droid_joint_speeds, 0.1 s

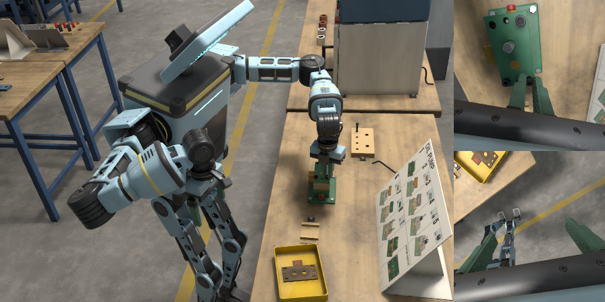R joints 119 74 -83 121 -73 108 -130, 339 -360 321, 0 0 -100, 0 -100 0, 110. L joints 99 29 -97 92 87 -82 152, 487 130 116, 0 0 -100, 100 -1 0, 12. Torso joints 502. Base. Camera 956 -1090 1196, -48 65 -59, 85 52 -11

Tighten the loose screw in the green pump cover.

[0.00, 0.01, 0.00, 0.01, 0.00, 0.00, -0.01, 0.00, 0.14, -0.05, -0.20, 0.00, 0.11, 0.07, -2.05, 1.00, 0.001, 0.000, 0.000, 0.00]
